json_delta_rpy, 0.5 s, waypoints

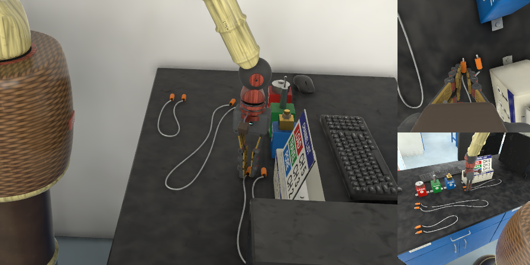R 664 14 24, 0 0 -100, 96 -26 0, 12. Base. Camera 544 -1491 964, -1 87 -48, 100 2 2

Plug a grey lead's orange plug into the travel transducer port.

{"arm": {"position": {"x": -6.2, "y": 17.7, "z": 40.8}, "rotation": {"roll": 0.1, "pitch": -0.2, "yaw": 0.5}, "grip": 0.00}, "base": {"forward": 0.0, "left": 0.1, "turn_left": 0.0}}
